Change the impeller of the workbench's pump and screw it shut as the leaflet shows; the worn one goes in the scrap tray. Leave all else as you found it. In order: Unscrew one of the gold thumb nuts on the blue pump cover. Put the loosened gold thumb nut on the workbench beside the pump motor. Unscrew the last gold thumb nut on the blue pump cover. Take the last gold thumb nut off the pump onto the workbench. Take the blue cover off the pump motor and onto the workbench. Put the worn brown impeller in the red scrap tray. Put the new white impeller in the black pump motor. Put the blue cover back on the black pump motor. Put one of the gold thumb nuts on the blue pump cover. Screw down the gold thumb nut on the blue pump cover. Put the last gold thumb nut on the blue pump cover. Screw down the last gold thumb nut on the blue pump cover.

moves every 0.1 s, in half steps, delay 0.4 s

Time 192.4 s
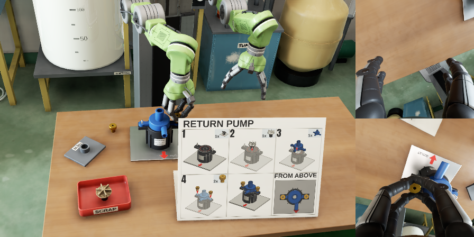C541 R511712498500600500404500474000t519496645i518502645m482504646r482497645e483661569 L572712539491599494404492526126t518574647i518426647m482426647r482574647e564673615

Rt499507497i500488494m500486493r500512494
Ri500487493
R500496503t499503498i500493496m500491495r500507496e502508496 Le500498497
R500494503t499496500i500503499m500501498r500497499e503508495
R501490502t499491502i500510502m500509501r500490502e503500495
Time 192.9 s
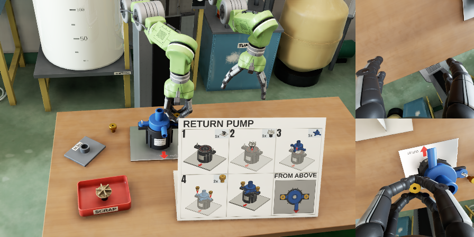C541 R511712498500600500400500505000t519497645i518503645m482504646r482497645e483659569 L572712539491599494404492526126t518574647i518426647m482426647r482574647e564673615

R501486502500492500500t499489502i500512502m500511502r500488502e503498495 Le500498497
R500484503498450501500t500491502i500512502m500510502r500488502
R498488504500408500500t500497500i500508501m500507501
R498494501500388500500i500502500m500502500r500499500
R498498501500382500500i500499500m500499500
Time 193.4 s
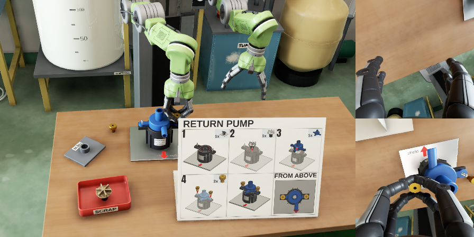C541 R512711498500600500400500505001t518491646i518507645m482508646r482493645e483661569 L572712539491599494404492526126t518574647i518426647m482426647r482574647e564673615

R500500503500382500500r500502500
R500500503500384500500i500498500m500499500
R500498503500384500500
R497498503500384500500
R498498501500384500500
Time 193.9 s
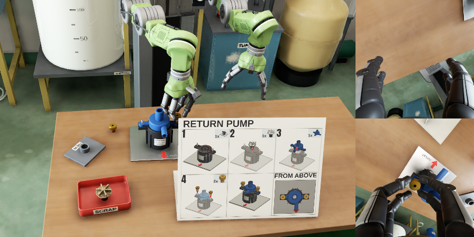C541 R512709498500600500434500425013t518486646i518515647m482515647r482485647e484663568 L572712539491599494404492526126t518574647i518426647m482426647r482574647e564673615

R500500503500384500500e502502496
R500500503500384500500e502492499 Le502508493
R500498503500382500500
R500498503500382500500e500502497
R500498503500384500500
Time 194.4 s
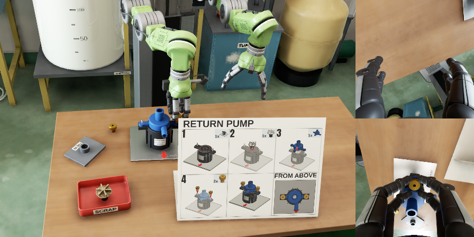C541 R511709497500600500546500411012t518486646i518514647m482514647r482486647e484668567 L572712539491599494404492526126t518574647i518426647m482426647r482574647e564673615

R498500504500384500500e502502496
R500500503500384500500e503500497
R498498501500382500500e503498497
R500498503500382500500e503500497
R500498503500384500500e503500497
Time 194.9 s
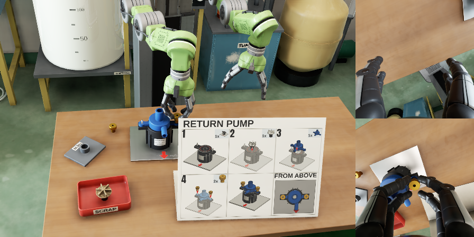C541 R511709498500600500600500499012t518486646i518514647m482514647r482486647e484668567 L572712539491599494404492526126t518574647i518426647m482426647r482574647e564674615

R500498503499384498500e502498499
R500498503499382498500e503500497
R500500503498384501500e503502497
R500506503498384501500e502502499
R500510503500382500500
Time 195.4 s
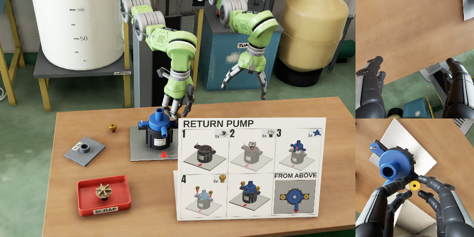C541 R511709498500600500546499589012t518486646i518514647m482514647r482486647e484668567 L572712539491599494404492526126t518574647i518426647m482426647r482574647e564674615

R498510501500382500500e500514497
R498506501499392498500
R500502503499432498500
R500500503500474500500
hold
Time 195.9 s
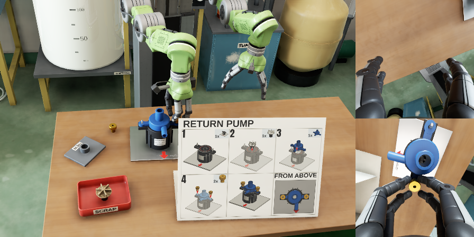C541 R511711498500600501443499582012t518486646i518514647m482514647r482486647e484670567 L572712539491599494404492526126t518574647i518426647m482426647r482574647e564674615

hold
Rt500502500i500497500m500497500r500503500
Rt500504500i500495500m500495500r500505500
Rt500504500i500495500m500495500r500505500
Rt500504500i500495500m500495500r500505500
Rt500504500i500497500m500495500r500505500
Rt500504501i500500499m500495500r500505500
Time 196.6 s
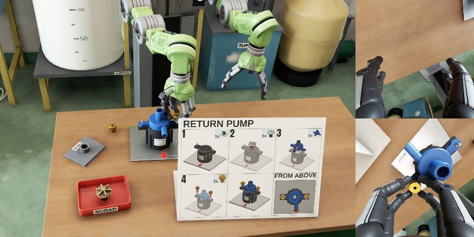C541 R511712498500600500420500561009t518487646i518512647m482513647r482487647e484671566 L572712539491599494404492526126t518574647i518426647m482426647r482574647e564674615

R500500503500508500500t500505500i500500499r500500499
R500500503500546500500t500502499i500494498m500495498r500505498
R500500503500586500500t500505496i500487495m500489494r500511494
R500498503500606500500t500509494i500482492m500483491r500517492
R500498503500610500500t500510495m500483491r500516492
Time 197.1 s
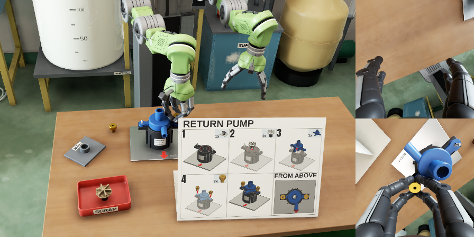C541 R511712498500600500422500562001t518493647i518510647m482507648r482492647e484671566 L572712539491599494404492526126t518574647i518426647m482426647r482574647e564674615

R500496503498610501500t500510495i500485492m500483491r500516492
R500496503498610501500
R501496502500610500500i500485493
R498496501500610500500
R500496503500610500500e500488497
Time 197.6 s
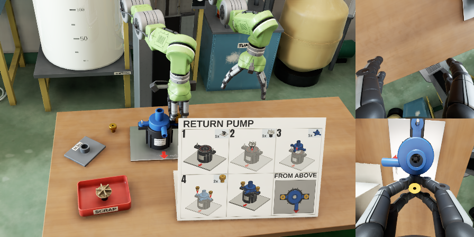C541 R511712498500600500492500600000t519493646i518505645m482506647r482495646e484667568 L572712539491599494404492526126t518574647i518426647m482426647r482574647e564674615

R500498503500610500500
R500498503500610500500e500502497 Le500498497
R500496503500610500500
R500498503500610500500
R500498503500610500500
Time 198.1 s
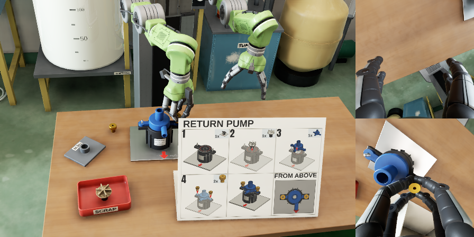C541 R511712498500600500581500558000t519493646i518504646m482506646r482495646e484662569 L572712539491599494404492526126t518574647i518426647m482426647r482574647e564674615

R500496503500610500500
R500496503500610500500
R500498503500610500500
R500498503498610501500
R500496503498610501500
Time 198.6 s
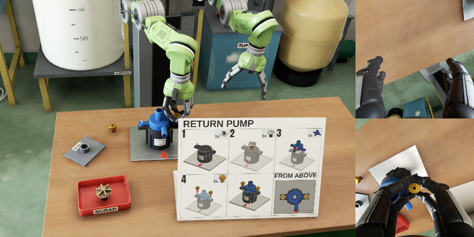C541 R511712498500600500592500460000t519493646i518504646m482506646r482495646e483659569 L572712539491599494404492526126t518574647i518426647m482426647r482574647e564674615

R500496503499602498500
R500498503499564498500
R500498503500524500500
hold
R500496503500500500500
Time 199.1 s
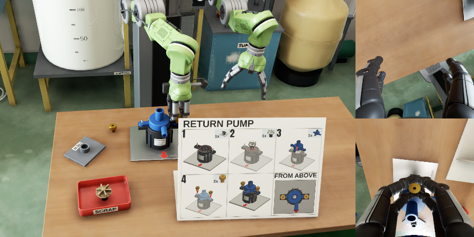C541 R511712498500600500506500400000t519493646i518504646m482506646r482495646e483656570 L572712539491599494404492526126t518574647i518426647m482426647r482574647e564674615

R500496503500506500500
R500498503500540500500
R500496503500578500500
R500496503500594500500m500486493
R501496504498590501500
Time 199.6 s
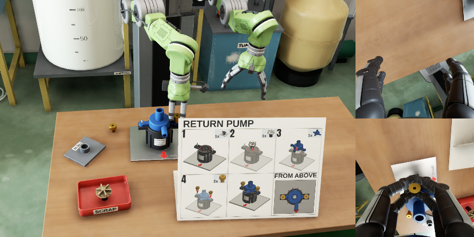C541 R511712498500600500495500400000t519493646i518504646m482506646r482495646e483656569 L572712539491599494404492526126t518574647i518426647m482426647r482574647e564674615

R501496504498558501500
hold
hold
R500496503499500498500t499506497i500490495m500487493r500510495
Rt499505498i500492496m500489494r500509496e502544490
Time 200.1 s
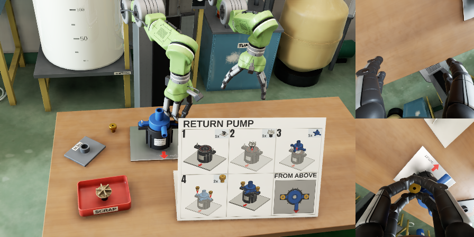C541 R511712498499600500433500426000t519495645i518502645m482504646r482498645e483656569 L572712539491599494404492526126t518574647i518426647m482426647r482574647e564674615

Rt499506498i500490495m500487494r500510495e504544489
Rt499507497i500489494m500486493r500511494e506544488
Rt499508496m500485493r500513494e506542488
Rt499509495i500488493r500513493e507542489
R503496503i500487493m500484492r500514493
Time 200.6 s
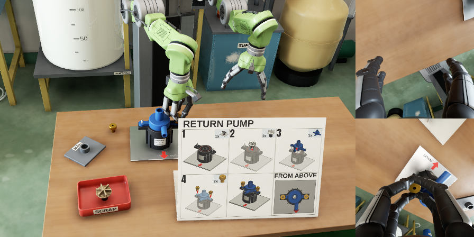C541 R511712498500600500430500429000t519495645i518502645m482504646r482498645e483656570 L572712539491599494404492526126t518574647i518426647m482426647r482574647e564674615

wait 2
Rt500509496i500487493r500513493
Rt500504498i500493496m500490494r500507496
Rt500496500i500505499m500502498r500495499
Rt499490501i500513501m500510500r500487501
R500494503500500500500t499488502i500515502m500512501r500485502
R500494503t499490502i500515503m500512502r500485503
Rt500497501i500508502m500509502
Ri500501500m500507501r500498500
R497498503r500502500
R497484503e501502494
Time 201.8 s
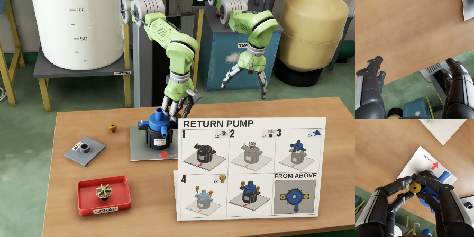C541 R512711498500600500430500429014t518484647i518515646m482514646r482485646e483655570 L572712539491599494404492526126t518574647i518426647m482426647r482574647e564674615

R497466503e502500493 Le500500497
R494442502i500499500m500501500e502488490
R487426503500496500500m500499500e498484488 Le500496497
R457434507500470500500m500496500
R426454510500438500500
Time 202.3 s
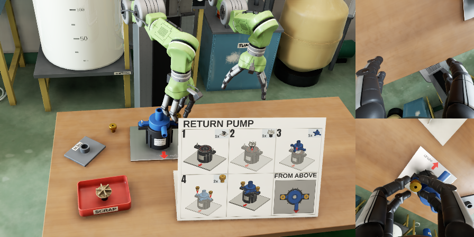C541 R512710498500600500430500429016t518484647i518516646m482519647r482484647e484656569 L572712539490599494404492526126t518574647i518426647m482426647r482574647e564674615

R406480511501414502500
R402502512501402502500
R406516511503396500500
R415524509503394500500
R421530510501396502500
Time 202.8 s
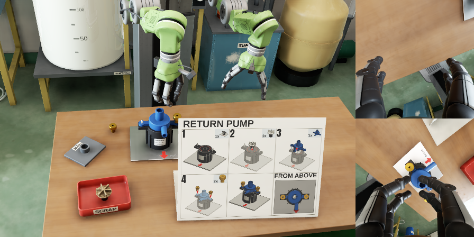C541 R498695499500600499463499407015t518484647i518516646m482516647r482484647e478654571 L572712539490599494404492526126t518574647i518426647m482426647r482574647e564673615

R422538511500396503500
R423546510501396502500
R425554512501398502500e473536514
R429562511500410500500e475532517 Le500496497
R436564510498428501500
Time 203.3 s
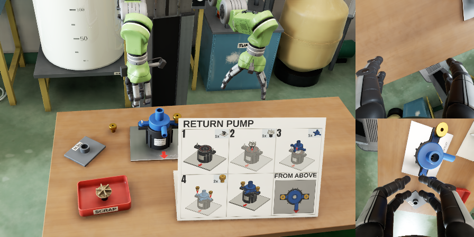C541 R477700501500600500548500412015t518484647i518516646m482516647r482484647e470663573 L572712539491599494404492526126t518574647i518426647m482426647r482574647e564673615

R452556508498458501500e485532510
R470542504498482501500e493504508 Le501506494
R483530504
R489520506
R495508504
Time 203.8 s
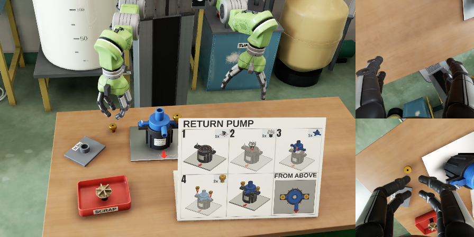C541 R457718503501600500597499474015t518484647i518516646m482516647r482484647e462676578 L572712539491599494404492526126t518574647i518426647m482426647r482574647e564673615

hold
Re501510492
hold
hold
hold
